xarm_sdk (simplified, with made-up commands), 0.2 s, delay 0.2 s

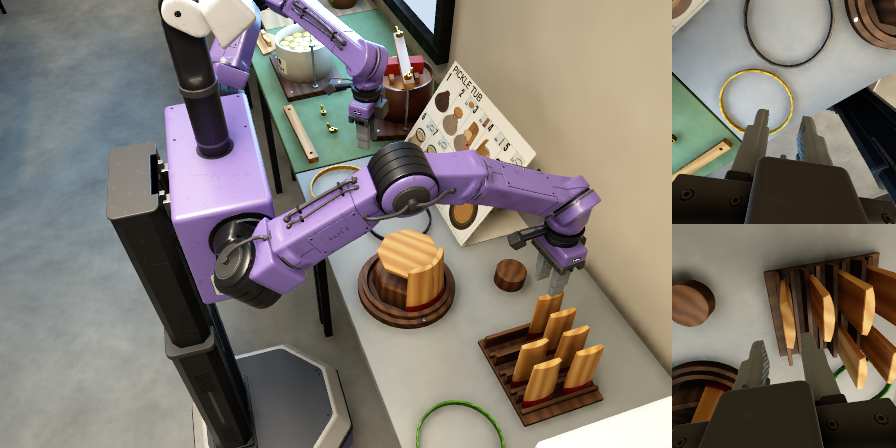R 631 -282 184, 0 -9 -100, 9 -99 9, 34. L 392 177 251, 0 0 -100, -67 -74 0, 30. Base. Camera 101 -835 1084, 13 67 -73, 97 -24 -5
right.set_servo_cartesian([631.4, -281.7, 183.6, 175.0, 0.2, 5.0])
right.set_gripper_position(303)
left.set_servo_cartesian([392.1, 177.0, 250.8, -179.9, 0.0, -42.1])
left.set_gripper_position(271)
base.move(0.0, 0.0, 0.0)

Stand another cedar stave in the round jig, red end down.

right.set_servo_cartesian([639.9, -287.9, 171.4, 174.8, -0.1, 3.1])
left.set_servo_cartesian([391.7, 177.2, 250.9, -180.0, 0.0, -42.1])
